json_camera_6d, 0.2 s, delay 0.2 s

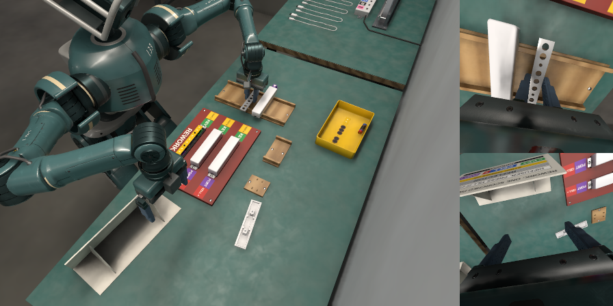R -149 107 787, 1 61 79, 56 -66 50, 110. L 83 -218 1293, 1 60 80, -87 -38 30, 24. Base. Camera 1682, -1 -61 -79
{"right": {"position": [-0.149, 0.107, 0.787], "rotation": [-0.826, -0.442, 0.350, 0.564, -0.659, 0.498], "gripper": 0.110}, "left": {"position": [0.083, -0.218, 1.293], "rotation": [-0.489, 0.698, -0.523, -0.872, -0.385, 0.302], "gripper": 0.024}, "base": [0.000, 0.000, 0.000]}

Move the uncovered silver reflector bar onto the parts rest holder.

{"right": {"position": [-0.149, 0.107, 0.787], "rotation": [-0.826, -0.442, 0.350, 0.564, -0.659, 0.499], "gripper": 0.110}, "left": {"position": [0.083, -0.217, 1.294], "rotation": [-0.489, 0.698, -0.523, -0.872, -0.384, 0.303], "gripper": 0.039}, "base": [0.000, 0.000, 0.000]}
